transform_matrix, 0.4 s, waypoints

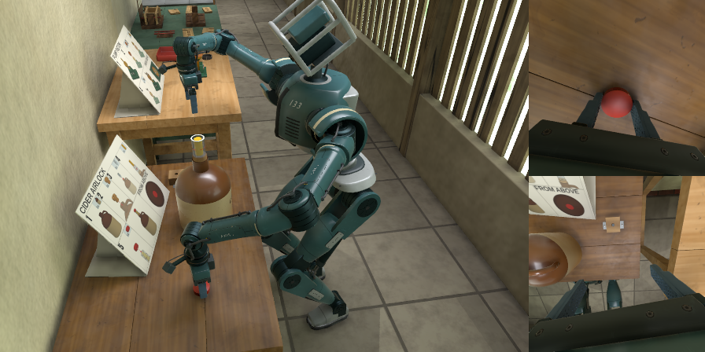R 402 -246 334, -1 0 -100, 0 -100 0, 110. L 515 325 14, 0 0 -100, 0 -100 0, 49. Base. Camera 595 1160 1006, -26 -77 -58, -95 32 -1
right matrix: 1.000 -0.004 -0.007 0.402 -0.004 -1.000 -0.001 -0.246 -0.007 0.001 -1.000 0.334; gripper: 0.110
left matrix: 1.000 -0.001 0.004 0.515 -0.001 -1.000 -0.004 0.325 0.004 0.004 -1.000 0.014; gripper: 0.049
base: 0.000 0.000 0.000

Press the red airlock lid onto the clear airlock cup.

left matrix: 1.000 0.000 0.004 0.515 0.000 -1.000 -0.004 0.325 0.004 0.004 -1.000 0.027; gripper: 0.038
